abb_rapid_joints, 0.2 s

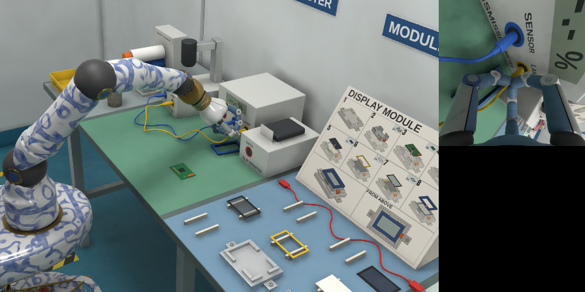R joints 46 34 61 101 97 -42 -71, 679 -68 46, 68 -24 -69, 38 -69 62, 1, tips 0 -10 133, 5 3 130, -9 6 134. Torso joints 299. Base. Camera -130 -1221 847, 47 72 -52, 86 -51 6
MoveAbsJ [45.6,34.2,61.2,100.6,96.5,-41.6,-71.1], vmax, fine, tool0;
g_MoveTo 1.3;
Set_thumb [0.0,-9.9,133.3];
Set_index [4.7,2.9,130.1];
Set_middle [-8.9,5.6,133.7];
Set_torso [298.9];
Set_base [0.0,0.0,0.0];

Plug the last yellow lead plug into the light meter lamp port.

MoveAbsJ [44.0,35.8,60.5,98.1,96.3,-42.3,-72.1], vmax, fine, tool0;
g_MoveTo 0.1;
Set_thumb [0.0,-5.0,129.8];
Set_index [2.2,1.2,128.5];
Set_middle [-2.1,1.1,129.1];
Set_base [0.1,0.0,0.0];
